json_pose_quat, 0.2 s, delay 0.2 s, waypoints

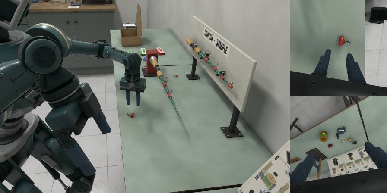R 416 -332 1157, 39 0 -92, 0 100 0, 110. L 398 258 888, 2 1 -100, -99 10 -2, 34. Base. Camera 549 -693 1505, -9 85 -52, 99 11 2
{"right": {"position": [0.416, -0.332, 1.157], "rotation": [0.197, 0.001, 0.980, -0.001], "gripper": 0.110}, "left": {"position": [0.398, 0.258, 0.888], "rotation": [0.011, -0.670, 0.742, -0.006], "gripper": 0.034}, "base": [0.000, 0.000, 0.000]}

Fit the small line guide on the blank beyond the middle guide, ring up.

{"right": {"rotation": [0.196, 0.002, 0.981, 0.001]}, "left": {"position": [0.397, 0.258, 0.878], "rotation": [0.001, -0.684, 0.729, -0.002]}}
